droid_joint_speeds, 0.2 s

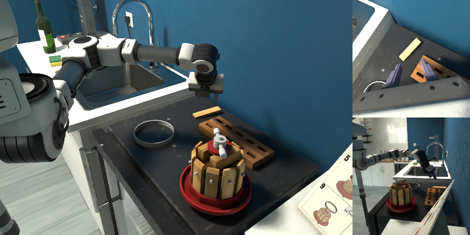R joints -51 97 87 109 115 92 87, 809 37 123, 45 31 -84, 58 -81 1, 50. Torso joints 656. Base. Camera 174 -510 568, 56 63 -54, 75 -67 0

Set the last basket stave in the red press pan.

[0.38, 0.02, 0.06, -0.82, -0.42, 0.45, -0.88, 0.55, 0.002, 0.000, 0.000, 0.00]
